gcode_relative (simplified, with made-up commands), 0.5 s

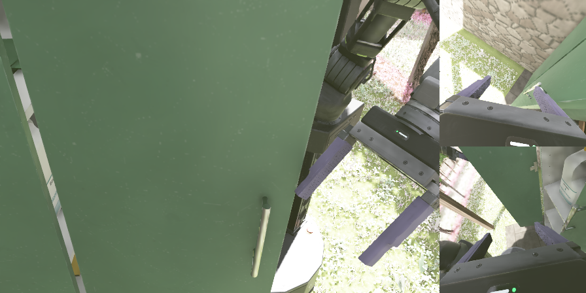R 344 -168 1147, 37 63 -68, 72 -66 -22, 110. L 630 440 1174, 60 -24 -77, -36 -93 0, 110. Camera 974 520 1502, -63 -51 -58, -66 75 6

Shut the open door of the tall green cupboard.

T1 G91 G1 X-1.1 Y0.3 Z0.4
T2 G91 G1 X0.9 Y-0.9 Z0.3
